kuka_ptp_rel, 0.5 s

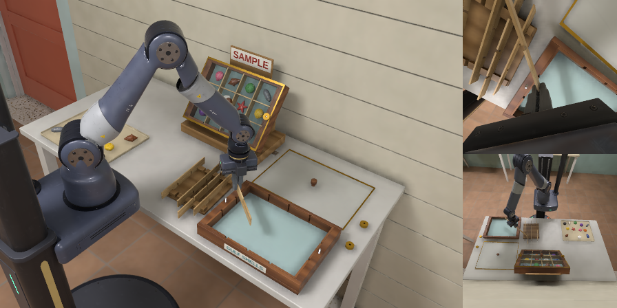R joints 39 46 92 1 41 -92, 405 -281 907, 1 1 -100, 78 -62 0, 3. Torso joints 575. Base. Camera -460 -880 1840, 64 47 -61, 61 -79 3

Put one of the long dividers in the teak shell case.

PTP_REL {A1 6.79, A2 5.94, A3 -12.92, A4 -0.50, A5 7.15, A6 -26.86}
GRIP(0.0)
